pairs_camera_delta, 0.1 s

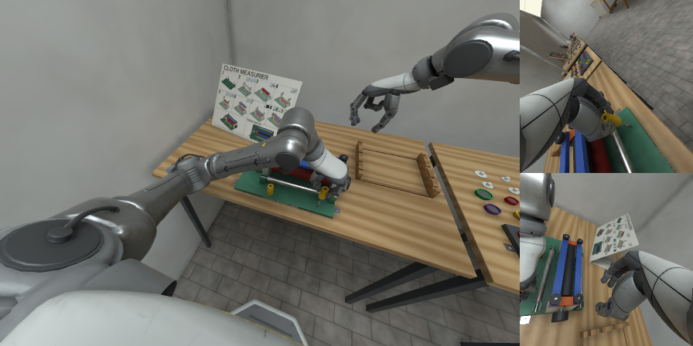R 303 -141 513, 0 68 74, -64 -56 52, 40, tips 14 23 134, 26 78 135, 7 79 135, -11 43 71. L 196 52 544, 10 53 84, -91 -30 30, 13, tips 16 -36 134, 26 -65 135, 7 -65 135, -11 -47 60. Base. Camera 542, 0 -68 -73

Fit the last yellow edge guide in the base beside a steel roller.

R: position x=+0 y=+0 z=+0 grip=+1 thumb thumb_x=-1 thumb_y=+0 thumb_z=+0 index index_x=+0 index_y=+0 index_z=+0 middle middle_x=+0 middle_y=+0 middle_z=+0 ring ring_x=+0 ring_y=+0 ring_z=+0 | L: position x=+1 y=+7 z=+6 rotation rx=-0.1 ry=+0.6 rz=+0.2 grip=-13 thumb thumb_x=-1 thumb_y=-15 thumb_z=-5 index index_x=-3 index_y=+9 index_z=-4 middle middle_x=-1 middle_y=+6 middle_z=-3 ring ring_x=+0 ring_y=+0 ring_z=+0
